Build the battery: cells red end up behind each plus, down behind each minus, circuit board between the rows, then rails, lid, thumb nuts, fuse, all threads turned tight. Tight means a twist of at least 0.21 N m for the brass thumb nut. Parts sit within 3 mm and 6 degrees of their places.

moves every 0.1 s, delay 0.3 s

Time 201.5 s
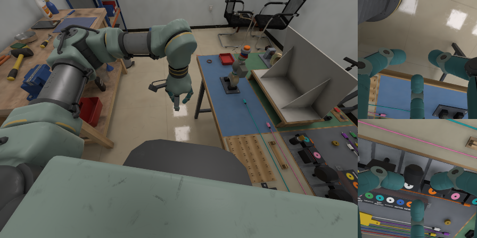C559 R644604240500600500514500599035t500474633i522513633m478513633e627544172 L501596328500600500421500562033t500524646i521488646m478487647e431546334

B487478537
B489482530
B492487523
B495491515
B497495508
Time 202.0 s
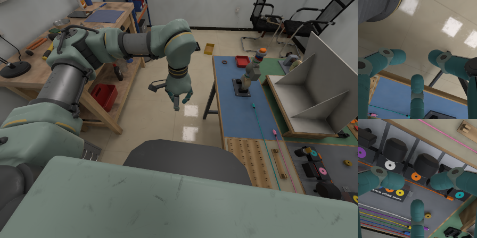C559 R644604240500600500513500599035t500474633i522513633m478513633e627544172 L501596328500600500421500562033t500524646i521488646m478487647e431546334

hold
hold
hold
hold
hold
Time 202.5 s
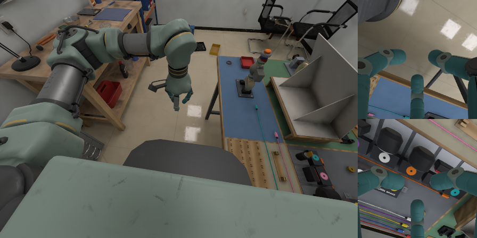C559 R644604240500600500513500599035t500474633i522513633m478513633e627543171 L501597328500600500421500562033t500524646i521488646m478487647e431546333

R507503489500495499500
R516508478499489498500
R527513463499482497500
R534517455498477497500
R539520448498474496500
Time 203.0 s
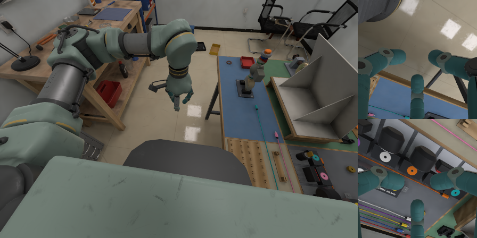C559 R646606236501600500508500600035t500474632i522513633m478513633e625543169 L501596327500600500421500562033t500524646i521488646m478487647e431546333

R541521446497473496500e486497486
R542521445497472496500e488501488
R542521446497472496500e492504492
R542521446496472496500e495505495
R542522445496472496500
